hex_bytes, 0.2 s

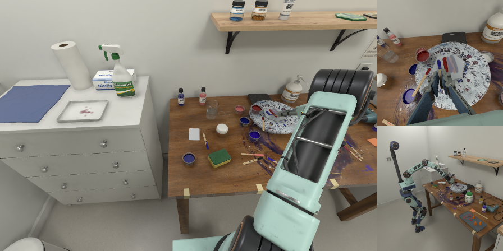R 491 571 662, -26 70 67, 93 -2 37, 10. Base. Head -4 45. Camera 706, 0 71 71, 100 0 0

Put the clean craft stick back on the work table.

7B28047AE800800800EED800800800800800
